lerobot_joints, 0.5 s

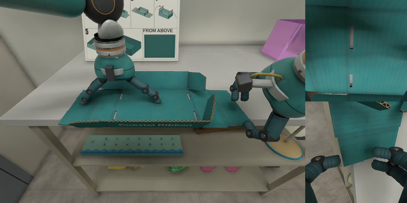R joints 73 68 -87 133 39 -70 94, 401 -202 831, 44 1 -90, 90 -1 44, 46, tips 0 -32 129, 12 31 130, -12 31 131. L joints 78 39 -78 90 -105 78 -23, 469 88 796, 2 1 -100, -2 -100 -1, 126, tips 0 102 125, 12 -103 128, -12 -103 128. Torso joints 474. Base. Head 0 40. Camera 191 0 1037, 77 0 -64, 0 -100 0
{"right_j1.pos": 72.7, "right_j2.pos": 68.3, "right_j3.pos": -87.2, "right_j4.pos": 133.3, "right_j5.pos": 38.9, "right_j6.pos": -70.5, "right_j7.pos": 94.3, "right_grip.pos": 36, "right_thumb_x.pos": 0.0, "right_thumb_y.pos": -31.9, "right_thumb_z.pos": 129.3, "right_index_x.pos": 11.5, "right_index_y.pos": 31.0, "right_index_z.pos": 130.1, "right_middle_x.pos": -11.5, "right_middle_y.pos": 31.2, "right_middle_z.pos": 130.6, "left_j1.pos": 78.4, "left_j2.pos": 38.9, "left_j3.pos": -78.1, "left_j4.pos": 90.0, "left_j5.pos": -105.2, "left_j6.pos": 77.8, "left_j7.pos": -22.6, "left_grip.pos": 100, "left_thumb_x.pos": 0.0, "left_thumb_y.pos": 102.0, "left_thumb_z.pos": 125.3, "left_index_x.pos": 11.5, "left_index_y.pos": -102.9, "left_index_z.pos": 128.1, "left_middle_x.pos": -11.5, "left_middle_y.pos": -102.8, "left_middle_z.pos": 128.1, "t1.pos": 474.3, "forward.pos": 0.0, "left.pos": 0.0, "turn_left.pos": 0.0, "pan.pos": 0.0, "tilt.pos": 39.9}

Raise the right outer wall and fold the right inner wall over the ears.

{"right_j1.pos": 70.7, "right_j2.pos": 66.3, "right_j3.pos": -88.5, "right_j4.pos": 130.3, "right_j5.pos": 35.6, "right_j6.pos": -69.0, "right_j7.pos": 94.7, "right_grip.pos": 36, "right_thumb_x.pos": 0.0, "right_thumb_y.pos": -31.1, "right_thumb_z.pos": 129.2, "right_index_x.pos": 11.5, "right_index_y.pos": 31.2, "right_index_z.pos": 130.1, "right_middle_x.pos": -11.5, "right_middle_y.pos": 30.4, "right_middle_z.pos": 130.7, "left_j1.pos": 78.1, "left_j2.pos": 37.8, "left_j3.pos": -79.4, "left_j4.pos": 88.7, "left_j5.pos": -106.1, "left_j6.pos": 77.9, "left_j7.pos": -22.7, "left_grip.pos": 100, "left_thumb_x.pos": 0.0, "left_thumb_y.pos": 94.3, "left_thumb_z.pos": 132.2, "left_index_x.pos": 11.5, "left_index_y.pos": -100.3, "left_index_z.pos": 129.7, "left_middle_x.pos": -11.5, "left_middle_y.pos": -98.4, "left_middle_z.pos": 131.4, "t1.pos": 472.9, "forward.pos": 0.0, "left.pos": 0.0, "turn_left.pos": 0.0, "pan.pos": 0.0, "tilt.pos": 39.9}
